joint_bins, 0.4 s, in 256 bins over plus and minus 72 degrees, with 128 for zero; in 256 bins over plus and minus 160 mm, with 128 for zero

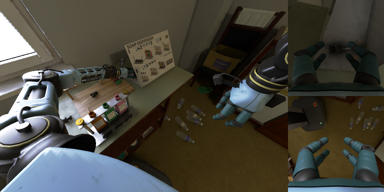R joints 104 45 -80 116 -72 104 -97, 388 -135 240, 0 -1 -100, 99 -17 0, 36, tips 19 -26 131, 19 26 131, -19 26 131, -19 -26 131. L joints 70 67 -93 75 -24 15 -155, 654 388 54, 81 -36 -47, -33 -93 15, 55, tips 19 36 131, 19 -35 131, -19 -36 131, -19 35 131. Torso joints 597. Base. Camera 123 35 532, 57 28 -77, 44 -90 0

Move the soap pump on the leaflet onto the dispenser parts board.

128 128 128 128 128 128 128 83 128 128 128 128 128 128 128 128 128 128 128 128 126 120 130 119 128 129 127 128 128 128 128 128 128 128 128 128 128 128 128 128 128 128 128 128
